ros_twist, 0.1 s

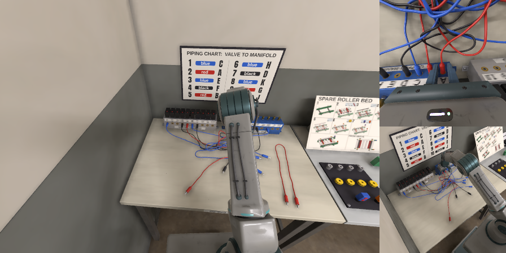R 724 -123 54, 26 -2 -97, 10 99 0, 22. Base. Camera 8 148 706, 75 -2 -67, -2 -100 0

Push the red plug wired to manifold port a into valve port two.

twist: {linear: {x: -0.130, y: 0.097, z: 0.107}, angular: {x: 0.00, y: 0.01, z: 0.67}}
gripper: {position: 0.030}
cmd_vel: {linear: {x: 0.000, y: 0.000}, angular: {z: 0.00}}
